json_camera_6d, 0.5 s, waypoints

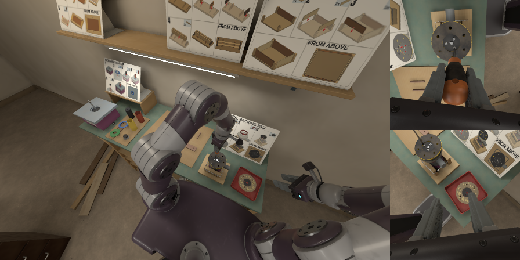R 381 224 577, -29 10 95, 87 -39 31, 44. L 132 99 733, 0 60 80, -66 60 -45, 33. Base. Camera 975, 0 -61 -80
{"right": {"position": [0.381, 0.224, 0.577], "rotation": [-0.407, -0.913, -0.024, 0.866, -0.394, 0.309], "gripper": 0.044}, "left": {"position": [0.132, 0.099, 0.733], "rotation": [0.754, 0.524, -0.396, -0.657, 0.604, -0.451], "gripper": 0.033}, "base": [0.000, 0.000, 0.000]}

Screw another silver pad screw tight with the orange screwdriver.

{"right": {"position": [0.381, 0.224, 0.577], "rotation": [-0.407, -0.913, -0.025, 0.866, -0.394, 0.308], "gripper": 0.044}, "left": {"position": [0.134, 0.098, 0.734], "rotation": [0.927, -0.301, 0.224, 0.375, 0.740, -0.558], "gripper": 0.000}, "base": [0.000, 0.000, 0.000]}
